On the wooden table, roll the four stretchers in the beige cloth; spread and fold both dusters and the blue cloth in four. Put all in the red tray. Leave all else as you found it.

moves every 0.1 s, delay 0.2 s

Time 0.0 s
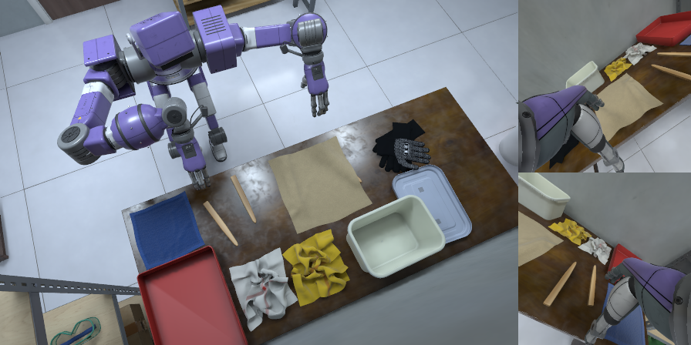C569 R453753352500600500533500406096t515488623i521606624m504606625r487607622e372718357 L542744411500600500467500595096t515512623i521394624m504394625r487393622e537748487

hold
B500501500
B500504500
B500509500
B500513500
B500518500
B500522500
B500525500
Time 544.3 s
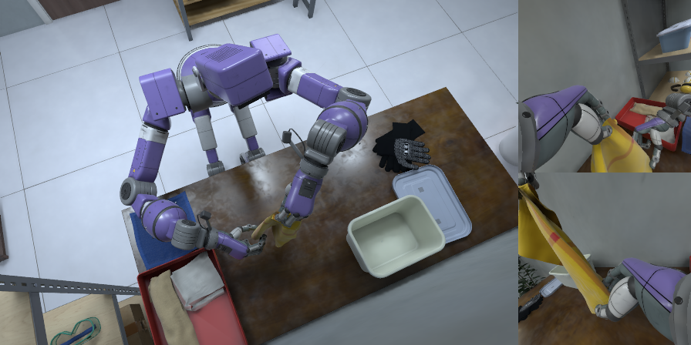C569 R498758300567554550560499420020t516531624i524566625m506566625r490540565e398768336 L514704302470593481517525595000t517460622i523444625m506447625r490457556e566711384

Rt501512497i499493499m500494498
R499500501m500494498r500500497
Rt500506498i500496499m500496499r500500497
Ri500497499m500497500
Rt500503499i500497499m500498500r500501497
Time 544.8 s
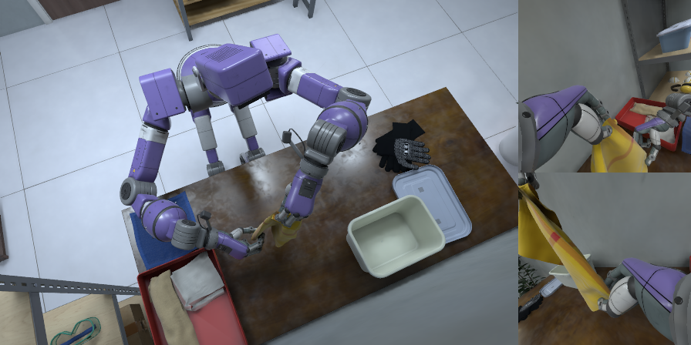C569 R498758300567554550560499420002t516542621i523559624m506559623r490540562e398768336 L514704302470593481517525595000t517460622i523444625m506447625r490457556e566711384

Rm500498500r500501497
Rt500504499m500497499
Ri500497500r500501498
hold
Rr500501499
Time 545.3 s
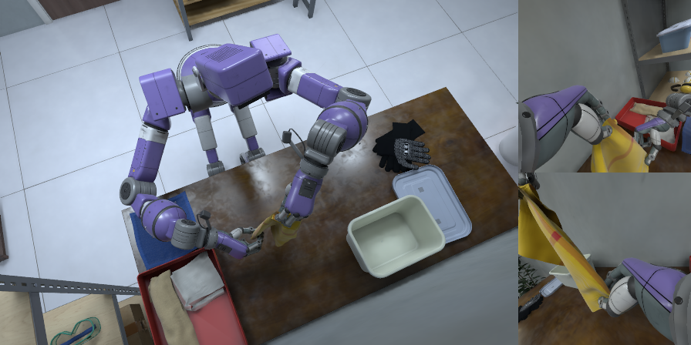C569 R498758301567554550560499420000t516542621i523557624m506558623r490542556e398768336 L514704302470593481517525595000t517460622i523444625m506447625r490457556e566711384

Rt500505499i499496499m500497499r500501499
hold
Rm499496499
Rt500506498i499495499
hold
Rm500495499
Rt500507498
Ri500495498m500495498
Rt500508497i500494498
Rm500495498
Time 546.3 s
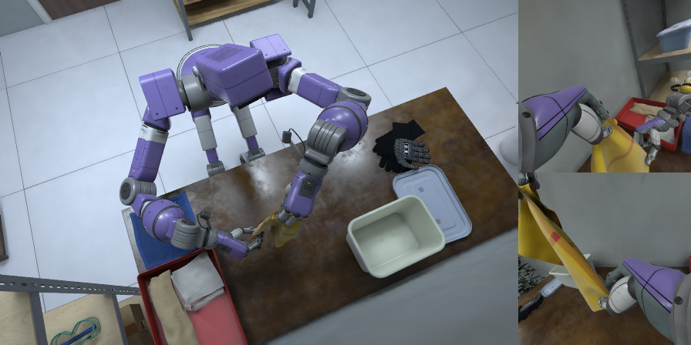C569 R498758301567554550560499420000t516542622i524557625m506556625r490543556e398768336 L514704302470593481517525595000t517460622i523444625m506447625r490457556e566711384

R499499500499501501500t500508497i499494498 L503502501
R497496498498502502500 L507505502
R495493497497503504500 L513508504501498501500
R493491496495504506500 L518510506502497501500
R492490495494505508500 L521512507502497501500
R493489495493505508500 L520514506502498501500
R493489496493506508500 L519515506503497501500
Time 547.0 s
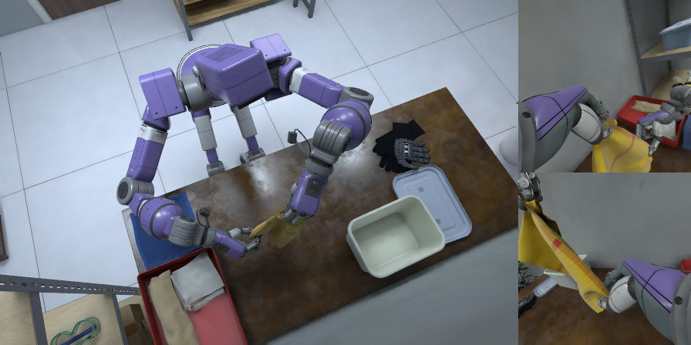C569 R495755299566561544556498417000t516542622i524556625m506556625r490543556e396764335 L520708304469593482514524596000t517460622i523444625m506447625r490457556e571715387

R494489497494506508500 L517516506503497501500
R495489498494505507500 L516517505502497501500e512509513
R497489498495504507500 L516517505e511508512
R497489498495504507500 L515518505501499501500e510509511
R497489498495504507500e502485495 L515519505502499501500
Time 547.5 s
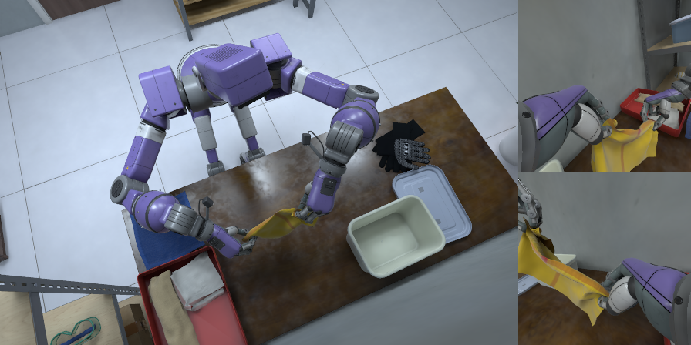C569 R492750297560574530549496413000t516542622i524556625m506556625r490543556e395756333 L529716307468593483509520597000t517460622i523444625m506447625r490457556e577720393

R498489499495504506500e501484496 L513519504502499501500
R498489499495504506500 L513520504501499501500
R497490499496504506500 L512522504501499501500
R498489499496504506500 L512522504501499502500
R499489499495504507500 L511523504
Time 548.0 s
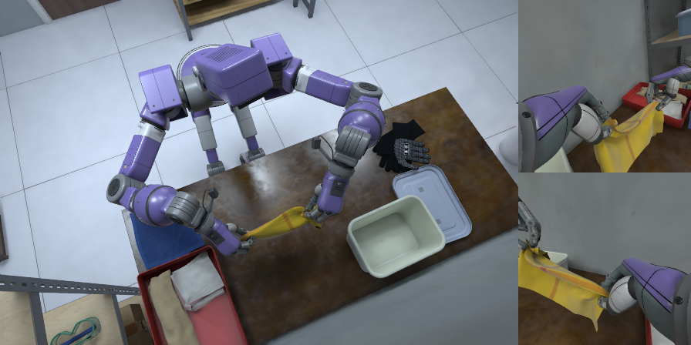C569 R490745295552583519543494410000t516542622i524557625m506556625r490543556e396749331 L536726310467593485507518598000t517460622i523444625m506447625r490457556e581726399

R500489500495504507500 L511523504501499501500
R500490500496503506500 L509522503501499501500
R499492500497502504500t500508497 L506516502501499501500
R499495500498502502500 L503510501
R500498500499501501500
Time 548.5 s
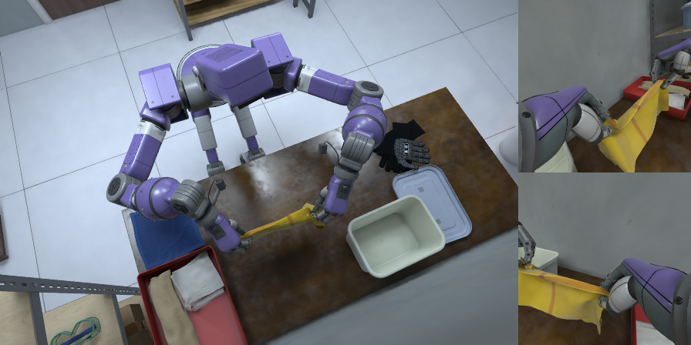C569 R490740295544589509537491408000t516543622i524556625m506555624r490543556e400743329 L541737312465592486505517598000t517461622i523444624m506447625r490457556e585733404

hold
R500500500
hold
hold
hold
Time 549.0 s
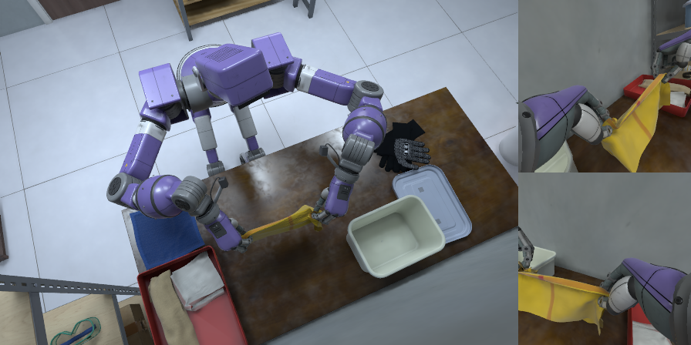C569 R490739295542590507536490407000t516543622i524557625m506555624r490543556e400742329 L542739312465592486505517598000t517461622i523444624m506447625r490457556e585733404

hold
hold
hold
hold
hold
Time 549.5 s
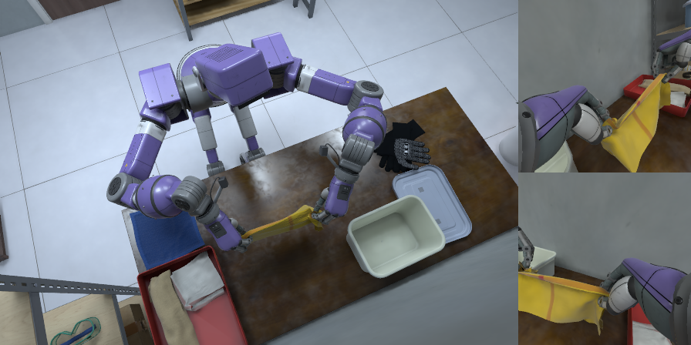C569 R490739295543590507536490407000t516543622i524556625m506555624r490543556e400742329 L542739312465592486505517598000t517461622i523444624m506447625r490457556e585733404

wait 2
R500499500
R500494500 L500502500501499502500
R501487501499500500500 L500505499502499503500
R502479501497501500500 L499507499502498505500
R503474501497501500500 L497507498502498506500
R504473502497501501500 L494507498503498507500
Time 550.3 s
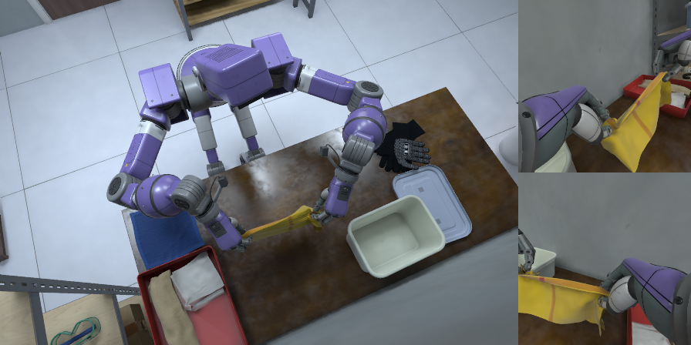C569 R490736295542590506536490407000t516543622i524556625m506555624r490543556e402740329 L541740312462592487503515599000t517461622i523444624m506447625r490457556e585734404

R504472502497501501500 L492507497503498507500
R504471501496502500500 L491506496503498508500
R504471501496502500500 L490504496503498507500
R504471502496501500500m500496498 L488504495502498507500
R505470502497501500500 L484504494502498507500e498500496
